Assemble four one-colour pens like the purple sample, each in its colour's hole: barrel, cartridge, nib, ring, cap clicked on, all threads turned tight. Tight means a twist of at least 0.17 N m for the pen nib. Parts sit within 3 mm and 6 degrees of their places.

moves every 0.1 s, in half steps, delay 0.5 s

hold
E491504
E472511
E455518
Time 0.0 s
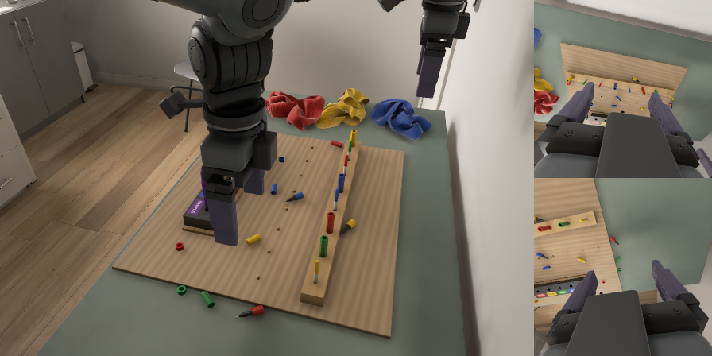C537 R488593352500600500470500405094e436495309 L569579425500600500470500405094e499545479

E454518
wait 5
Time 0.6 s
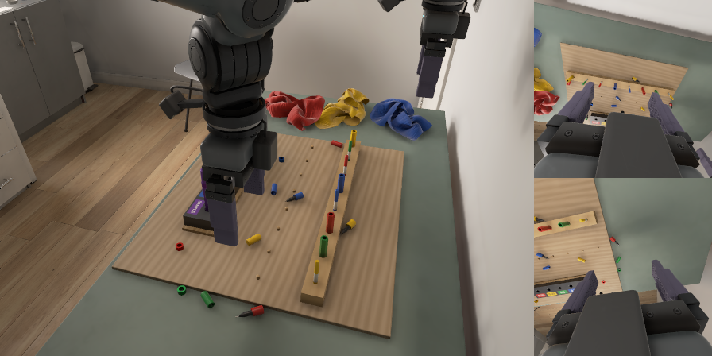C537 R488593352500600500470500405094e436495309 L569579425500600500470500405094e499545479

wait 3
L502504499501502497500
L503510497504508492500
L503518495506514486500
L501528491509520481500
L498538486508526479500
L490546480508532479500
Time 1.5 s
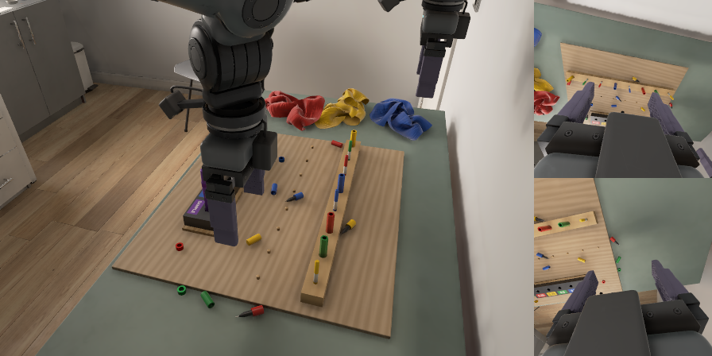C537 R488593352500600500470500405094e436495309 L569579425500600500470500405094e499545479

L476556476506538479500e492514528
L456568474503544484500e491514530
L431582473501550491500e491514538
L407590485502550499500e490514541
L393592498500548508500e490514541
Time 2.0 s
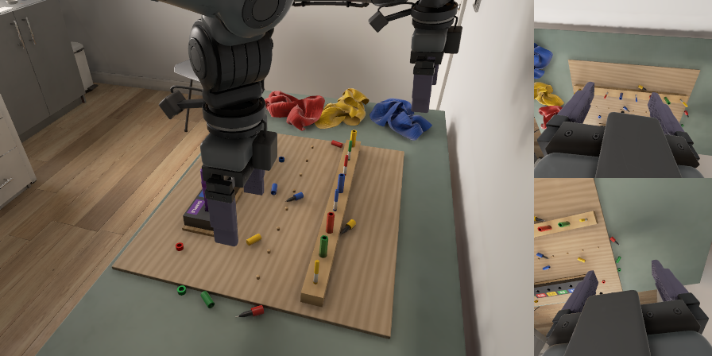C537 R488593352500600500470500405094e436495309 L569585422515599505456511411094e499547484

L383592514500546515500e489514539
L375586530504542520500e489512537
L378576544507536523500e489508531
L390562549508530525500e491506526
L409548549507524523500e492504521
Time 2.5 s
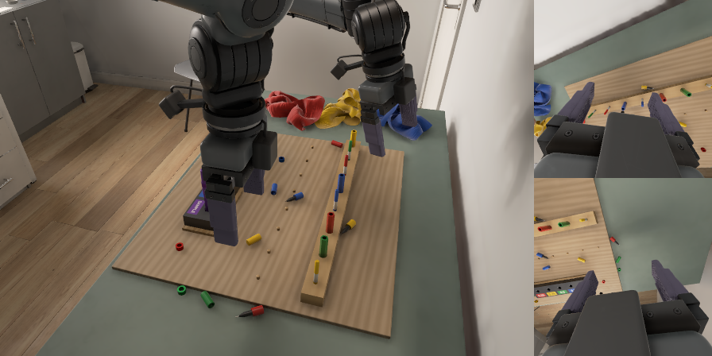C537 R488593352500600500470500405094e436495309 L554605416528596500426522437094e497551493

L433532542508516518500e494502514
L460518527505510511500e498502507
L482508510502504506500
L497502503
hold
